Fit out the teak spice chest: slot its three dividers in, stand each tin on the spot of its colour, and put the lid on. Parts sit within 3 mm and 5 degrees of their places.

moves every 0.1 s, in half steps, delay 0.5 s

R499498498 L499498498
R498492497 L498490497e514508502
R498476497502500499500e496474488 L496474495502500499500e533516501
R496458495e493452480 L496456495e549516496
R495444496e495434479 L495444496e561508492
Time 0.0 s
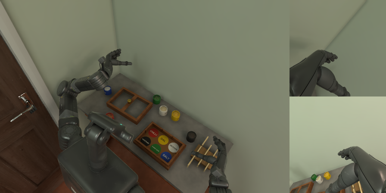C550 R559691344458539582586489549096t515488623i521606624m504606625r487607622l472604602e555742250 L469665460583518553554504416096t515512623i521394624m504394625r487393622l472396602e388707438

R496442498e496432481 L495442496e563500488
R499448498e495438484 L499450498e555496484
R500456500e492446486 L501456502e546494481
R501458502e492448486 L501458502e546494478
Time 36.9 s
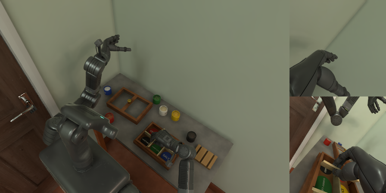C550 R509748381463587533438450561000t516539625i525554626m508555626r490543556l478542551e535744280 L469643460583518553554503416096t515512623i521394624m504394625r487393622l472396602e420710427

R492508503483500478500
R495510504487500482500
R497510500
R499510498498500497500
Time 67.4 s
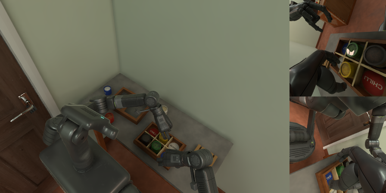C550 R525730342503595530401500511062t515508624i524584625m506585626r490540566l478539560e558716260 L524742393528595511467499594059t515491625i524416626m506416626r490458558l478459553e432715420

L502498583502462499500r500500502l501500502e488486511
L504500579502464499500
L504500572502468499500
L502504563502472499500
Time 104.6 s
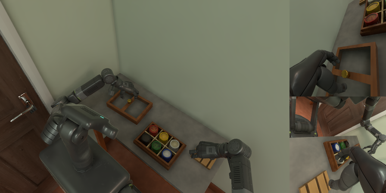C550 R565730351503595531401500512062t515508624i524585626m506585625r490540566l479539560e569685264 L472740453502600508400502496061t515492624i523415626m506415626r490459566l479461560e382719419

L499536498500498497500t500488500i500511500m500512500
L499542498t500499500i500500499m500501500
L497536500t501494499i500502499m500503499r500500499l500500499
L497520500t501500500i500503500m500503500
Lt500496500i500505500
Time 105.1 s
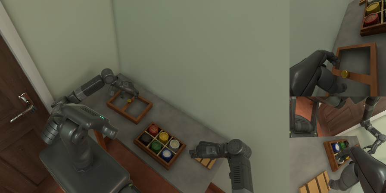C550 R565730351503595531401500512062t515508624i524585626m506585625r490540566l479539560e569685264 L472740453502600508400502496061t515491624i523416626m506415626r490459566l479461560e381719419

Lt500497500i500504500m500503500
Lt500495500m500502499
Lt500489498i500505499m500505498r500500498l500499498
Lt500497500i500504500m500505500r500500501l500500501
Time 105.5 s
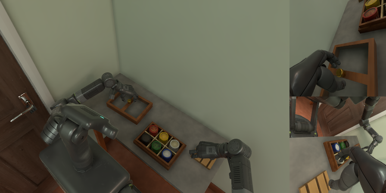C550 R565730351503595531401500512062t515508624i524585626m506585625r490540566l479539560e569685264 L472748453503600508400503495047t515484624i523421625m506422626r490459566l479461560e380722416

Lt500497501l500500501
Lt500499501i500502501m500503501
Lt500497500i500503500m500504500
Lt500495500i500504500m500505500
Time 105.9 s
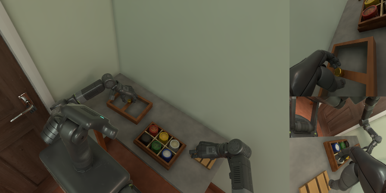C550 R565730351503595531401500512062t515508624i524585626m506585625r490540566l479539560e569685264 L472749453503600508400503495037t515479624i523427625m506428625r490459566l479461559e380722416

Lt500495500i500505500m500505500
Lt500501500m500505500
L499498498i500504500m500501500
Li500505500
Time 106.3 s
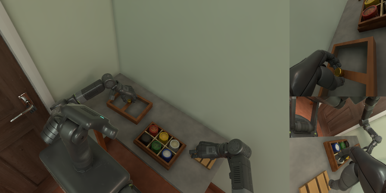C550 R565730351503595531401500512062t515508624i524585626m506585625r490540566l479539560e569685264 L472749453503600508400503495027t515474625i523431625m506433625r490460566l479461560e380722416

Li500505500m500499500
Lt500495499i500501499m500503499r500500499
Lt501487497i499504498m500507497r500500497l500500498
Lt501486497i499505498l501500497
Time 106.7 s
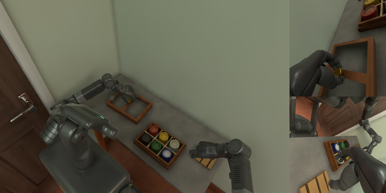C550 R565730351503595531401500512062t515508624i524585626m506585625r490540566l479539560e569685264 L472749453503600508400503495020t515472625i523436625m506438626r490459566l479461560e380722416

Lt501486496i499507498m499507497r500500497
L500482497t501486496m499508497r500500497l501499497
L502458496t501486496i499508498r500500497
L508430484t501486496i499508497m500508497r500500497l501500498
L519412466t501485495i498510497m500507497r500500497l500500498e524486519
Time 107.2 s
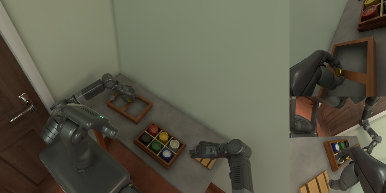C550 R566730351503595531401500512062t515508624i524585626m506585625r490540566l479539560e569685263 L472749453503600508400503495018t515471624i524438625m506438625r490459566l478461559e380722416

L534418442500502500500t501482494i498510496m500508497l500500498
L550442423t502481493r500499497l500500498
L559468409500502500500i498511496m500509496l500499498
L563484404500504500500t502481494
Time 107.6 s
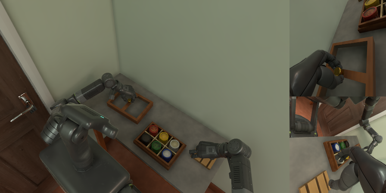C550 R565730351503595530401500512062t515508624i524585626m506585625r490540566l479539560e569685264 L472746453503600508400503495013t516468623i524439625m506441624r490459562l479460555e380721417

L561492405r499499498
L563494404499504498500
L563492404i498510497r499499499l500499499
L562492402499504498500
